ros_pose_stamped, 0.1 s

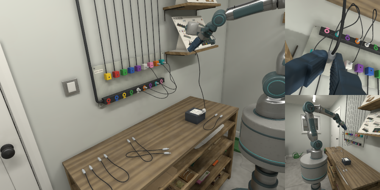R 510 63 565, 72 -1 -69, 1 100 0, 10. Base. Camera -86 1134 716, 67 -66 -35, -72 -68 -9
pose: {position: {x: 0.5100, y: 0.0633, z: 0.5649}, orientation: {x: 0.005, y: 0.919, z: -0.001, w: 0.393}}
gripper: {position: 0.0097}
base: {forward: 0.0000, left: 0.0000, turn_left: 0.000}

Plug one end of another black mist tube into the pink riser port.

pose: {position: {x: 0.5092, y: 0.0647, z: 0.5648}, orientation: {x: 0.005, y: 0.919, z: -0.001, w: 0.393}}
gripper: {position: 0.0000}
base: {forward: -0.0167, left: 0.0479, turn_left: 0.000}
